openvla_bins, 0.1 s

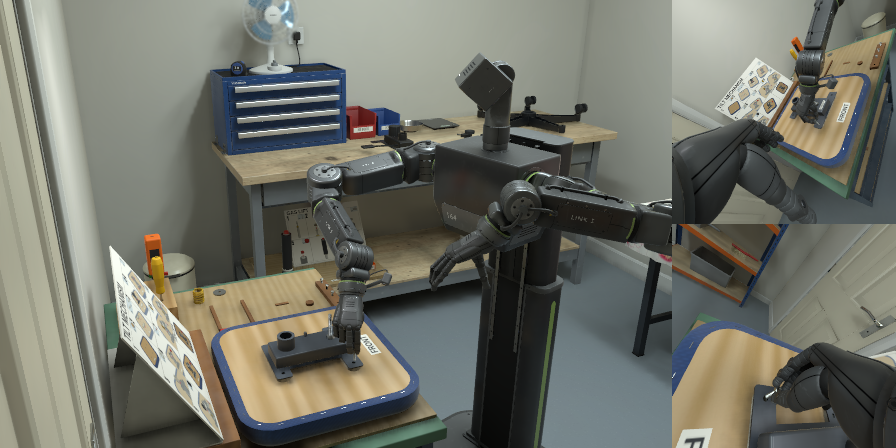R 42 276 1409, 1 93 36, -14 36 -92, 3, tips 12 33 105, 20 49 106, 5 48 106, -9 34 51, -18 34 46. L 244 116 1231, 2 93 37, 99 4 -14, 81, tips 13 10 103, 18 -89 104, 3 -90 105, -11 -90 102, -24 -88 86. Base. Camera 890, -1 -93 -36

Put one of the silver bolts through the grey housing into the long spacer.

127 128 129 128 128 128 0 128 128 128 128 128 128 128 128 128 128 128 128 128 128 128 128 128 128 128 128 128 255 128 128 128 128 128 128 128 128 128 128 128 128 128 128 128 128 128 128
